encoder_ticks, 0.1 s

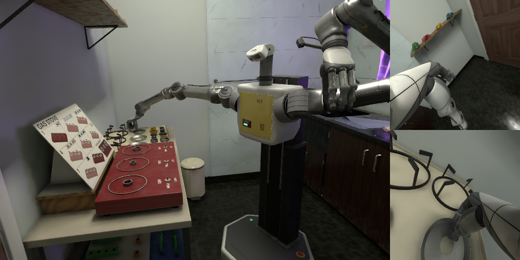R joints 57 88 -103 41 140 -30 -9, 457 -941 8, 0 0 -100, 75 -66 -1, 0, tips 18 41 121, 19 59 123, 7 47 75, -11 44 67. L joints 110 120 -63 117 -89 111 -120, 343 479 407, 0 0 -100, -71 -70 0, 104, tips 9 10 133, 25 -112 135, 6 -113 135, -11 -113 131. Torso joints 656. Base. Camera 1014 830 535, -52 -81 -28, -84 55 -4
2700,3054,877,2515,3643,1712,1948,0,18,41,121,19,59,123,7,47,75,-11,44,67,3300,3411,1337,3377,1040,3312,678,104,9,10,133,25,-112,135,6,-113,135,-11,-113,131,656,0,0,2048

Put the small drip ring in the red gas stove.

2698,3055,879,2515,3645,1714,1945,0,19,54,116,22,45,116,7,47,72,-11,44,64,3300,3411,1337,3377,1040,3312,679,104,9,10,133,25,-112,135,6,-113,135,-11,-113,131,655,0,0,2048
